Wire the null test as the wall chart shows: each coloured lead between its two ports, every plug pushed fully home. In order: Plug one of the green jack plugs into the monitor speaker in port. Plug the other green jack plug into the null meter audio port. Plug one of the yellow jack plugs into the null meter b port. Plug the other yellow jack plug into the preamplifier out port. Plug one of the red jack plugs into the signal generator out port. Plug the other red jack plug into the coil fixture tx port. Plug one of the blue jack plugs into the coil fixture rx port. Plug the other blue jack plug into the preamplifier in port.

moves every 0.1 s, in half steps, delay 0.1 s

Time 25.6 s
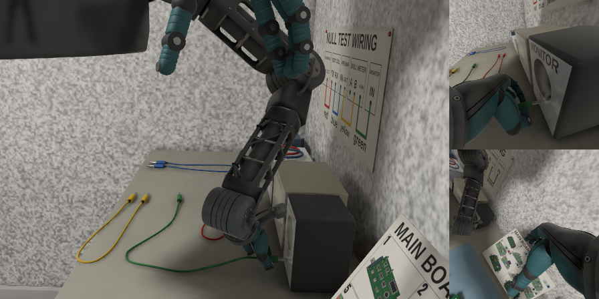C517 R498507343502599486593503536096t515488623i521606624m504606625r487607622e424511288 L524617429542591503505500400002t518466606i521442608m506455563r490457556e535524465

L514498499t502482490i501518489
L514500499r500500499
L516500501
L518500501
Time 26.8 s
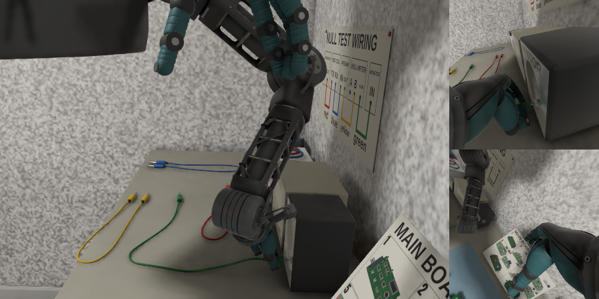C517 R498507343502599486593503536096t515488623i521606624m504606625r487607622e424511288 L529617428542591503505500400002t515466606i519442608m506455563r490457555e537522466

L524498499500500498500
L522498500
L522498500
L525498501
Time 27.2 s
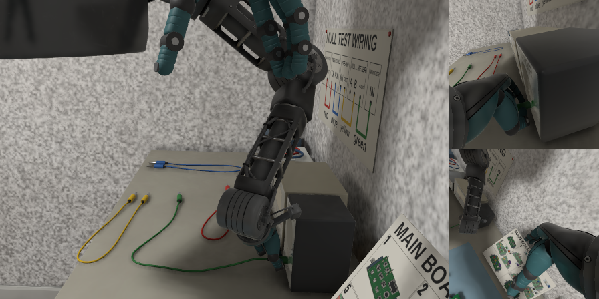C517 R498507343502599486593503536096t515488623i521606624m504606625r487607622e424511288 L530617428542591502505500400002t515466606i519442608m506456563r490457555e537522466

hold
L525498501
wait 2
L510498500t503491496i502510495
L500500500t501500500i500501500
L498500500t500502501i500498500
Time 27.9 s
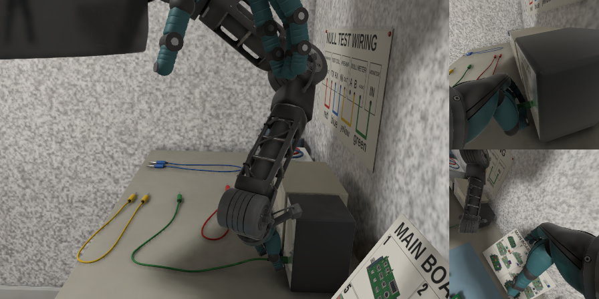C517 R498507343502599486593503536096t515488623i521606624m504606625r487607622e424511288 L530617428542591502505500400002t515466606i519442608m506456563r490457555e537522466

L500500500500500500500t499504501i499496500
L500498502t500507499i499490499m500501503r500501503
L498496500t501509499m500500506r500502506
L490490502500500500500t502504500i499495499m500501507r500503507
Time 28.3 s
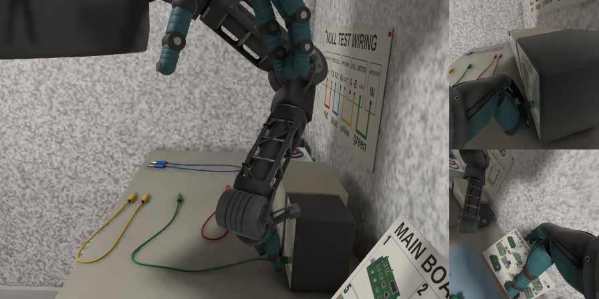C517 R498507343502599486593503536096t515488623i521606624m504606625r487607622e424511288 L530616429543590503506500400011t514471606i518435608m506456565r490458557e537522466

L478482504t502501501m500500506r500502506
L464472515i500501500m500500505r500501504
L451468530500498500500t501499500r500500503
L436468551500488500500m500500502
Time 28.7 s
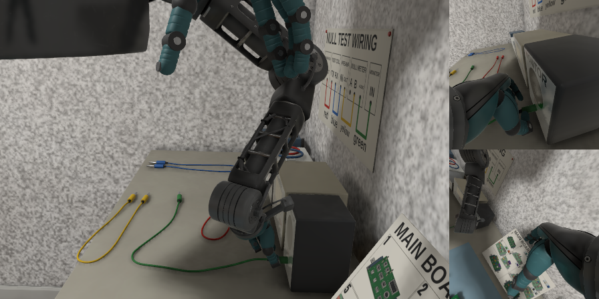C517 R498507343502599486593503536096t515488623i521606624m504606625r487607622e424511288 L523611432543590502506500400015t517474606i517432608m506456573r490460565e537521469

L427472567500474500500
L427478577500460500500
L428484583500450500500
L431490586500444500500
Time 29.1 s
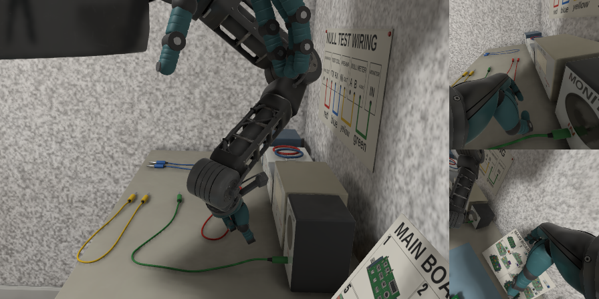C517 R498507343502599486593503536096t515488623i521606624m504606625r487607622e424511288 L508606447541590512531499405014t517474606i517433608m506456574r490460566e534522481

L434492590502444500500
L436496592500444500500
L436498592500444500500
L438500593500444500500
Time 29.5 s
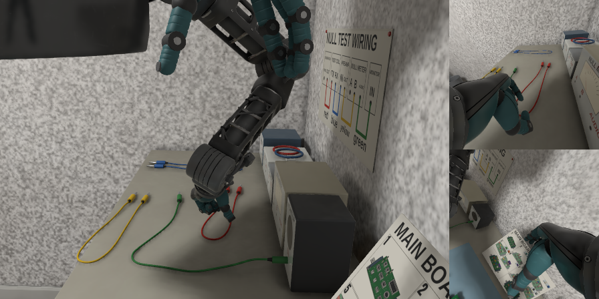C517 R498507343502599486593503536096t515488623i521606624m504606625r487607622e424511288 L496606464535590526562499421014t517474606i517433608m506456574r490460566e530518498

L440502593500444500500
L440504593500444500500
L440506593500444502500
L440508593498446500500
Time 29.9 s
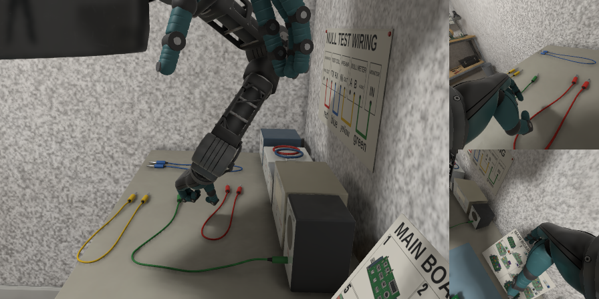C517 R498507343502599486593503536096t515488623i521606624m504606625r487607622e424511288 L481607486520590538590499456014t517474606i517433608m506456574r490460566e524508514

L444512590498444500500
L450518579500444500500
L463522562500446500500
L477524541498456500500
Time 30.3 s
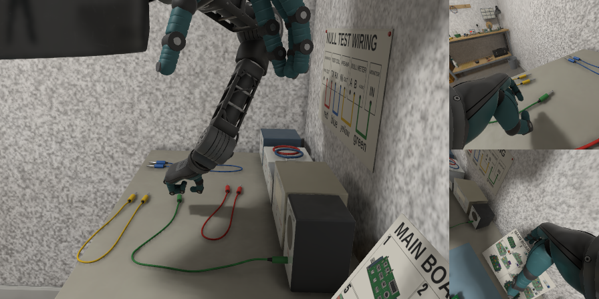C517 R498507343502599486593503536096t515488623i521606624m504606625r487607622e424511288 L472610501506590542599498489014t517474606i517433608m506456574r490460566e519497525

L490524524498466500500
L498516509500480500500
hold
hold
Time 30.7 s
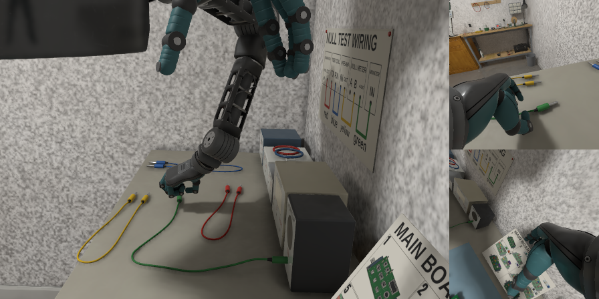C517 R498507343502599486593503536096t515488623i521606624m504606625r487607622e424511288 L469614506497591542599498510014t517474606i517433608m506456574r490460566e518496526

hold
hold
L495506517
L493514536498500502500
L489528551
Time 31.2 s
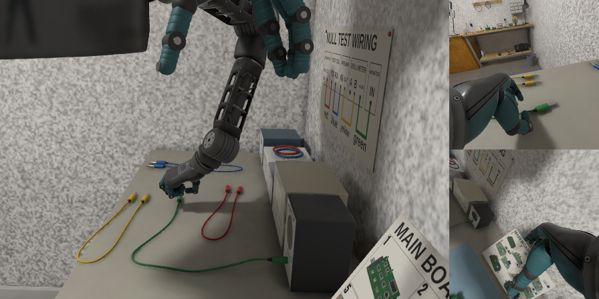C517 R498507343502599486593503536096t515488623i521606624m504606625r487607622e424511288 L468615509497591542599499510014t517474606i517433608m506456574r490460566e517495526

L491538551
L493544536500500502500
L496540523500498502500
L500530508
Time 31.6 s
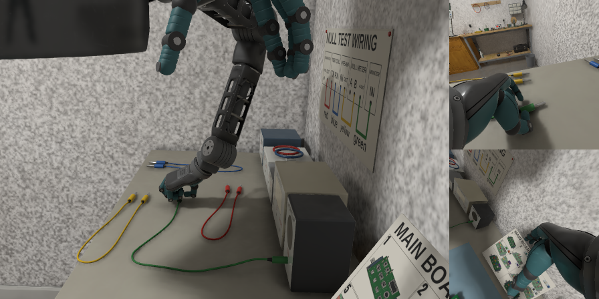C517 R498507343502599486593503536096t515488623i521606624m504606625r487607622e424511288 L467623517495591542599500511014t517474606i517433608m506456574r490460566e517500525

L499516504
L500506500
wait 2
Lt500496500i500505500
hold
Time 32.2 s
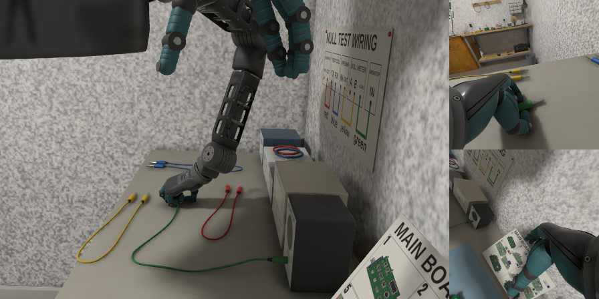C517 R498507343502599486593503536096t515488623i521606624m504606625r487607622e424511288 L467625517495591542599500511014t517473606i517433608m506456574r490460566e517502524

Li501505500
Lt500498500i500505500
Lt500498500i500505500
Lt500502501i501505500
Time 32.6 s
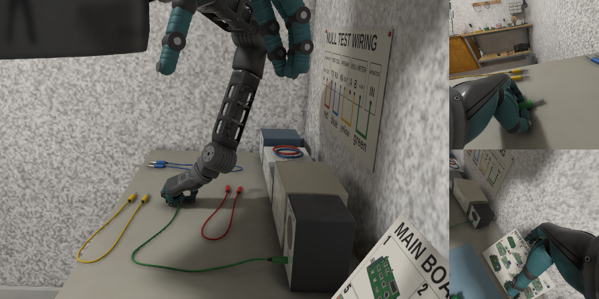C517 R498507343502599486593503536096t515488623i521606624m504606625r487607622e424511288 L467625517495591542599500511006t517469606i518439608m506456574r490460566e517502524

Li501505500
Lt500498499i500503498
Lt501493498i501505497m500500497r500500497
Lt501489496i501508495
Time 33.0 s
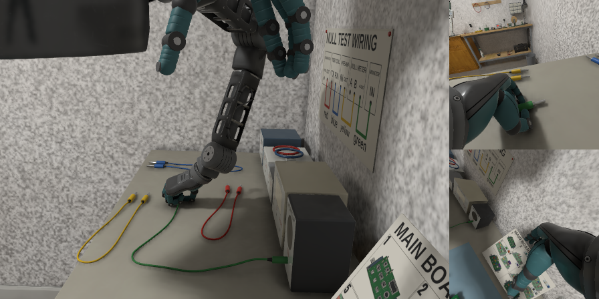C517 R498507343502599486593503536096t515488623i521606624m504606625r487607622e424511288 L467625517495591542599500511005t517469606i518443608m506456574r490460566e517502524

Lt500493497i501506497m500500497r500500497
Lt500497499i501504499m500500497r500500497
Lt500497499m500500497
Li501504498m500500497r500500497
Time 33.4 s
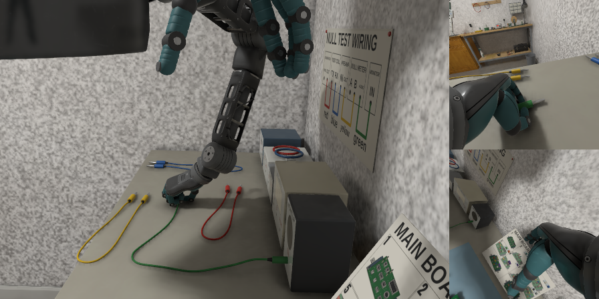C517 R498507343502599486593503536096t515488623i521606624m504606625r487607622e424511288 L467625517495591542599500511003t518467606i519442609m507456569r490460561e517502524

Lt500496498i501505497m500500497r500499497
L500496500t500495497i501507496m500500497
L500486498t500497498i500505497m500500497r500499498
L503472495500508500500m500499498r500499499
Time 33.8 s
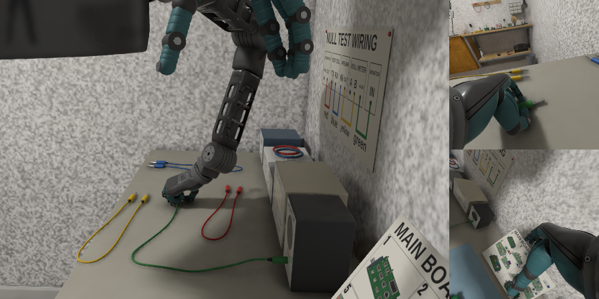C517 R498507343502599486593503536096t515488623i521606624m504606625r487607622e424511288 L467625517495591542599500511003t518467606i519442608m507456566r490459558e517501525

L506456489498520500500r500499499
L515448473498534500500
L528446454500546500500
L541452435500556500500e517512483
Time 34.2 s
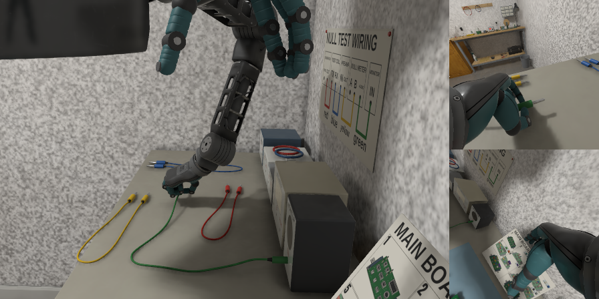C517 R498507343502599486593503536096t515488623i521606624m504606625r487607622e424511288 L469615513502591541600500494003t518467606i518442608m507455564r490458557e517496526

L547464424500558500500t500496498i501506497r500499500e523532469
L552478419500560500500t500495498i501507497m500500499r500499499e527546458
L553488417500558500500t501494497i502508496
L553494417500558500500
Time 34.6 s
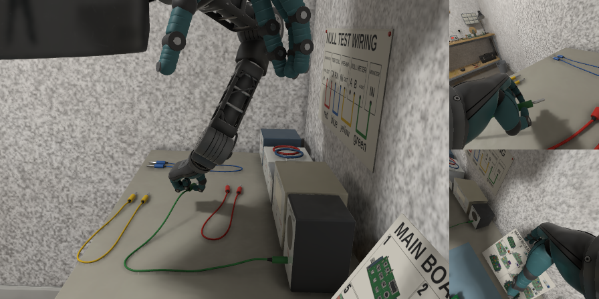C517 R498507343502599486593503536096t515488623i521606624m504606625r487607622e424511288 L481608496521591536586500450003t518467606i518442608m507455563r490457556e522504518

L554498419500558500500t501492496i502509495
L556504420500560500500
L560508421500558498500
L563512425500558498500t501494497i501508496
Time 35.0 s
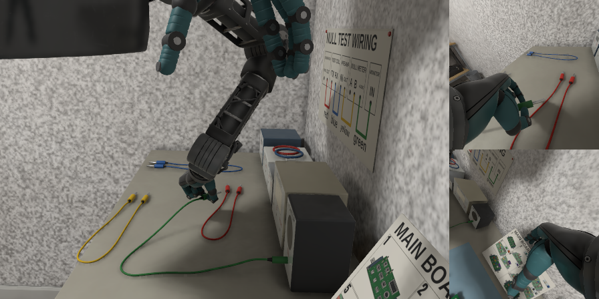C517 R498507343502599486593503536096t515488623i521606624m504606625r487607622e424511288 L493608478533591524558500419003t518466606i519442608m507455563r490457556e527515505

L566516430500558498500t500497498i500505497
L568522438500558500500t500498499i500505498
L568528450500558500500
L562532464500554500500m500500501r500500501
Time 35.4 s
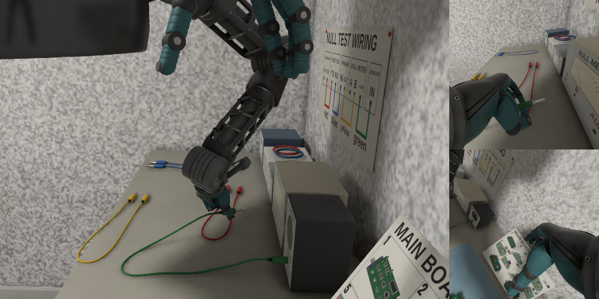C517 R498507343502599486593503536096t515488623i521606624m504606625r487607622e424511288 L506612466540591511526500403003t518467606i518442609m507455563r490457556e531520494

L551532478498544498500t500497498i501506497
L537526489498528498500t500496497i501507496m500499500
L524516497500512500500t500495497m500500499r500500499
L512510500t500496498m500500499
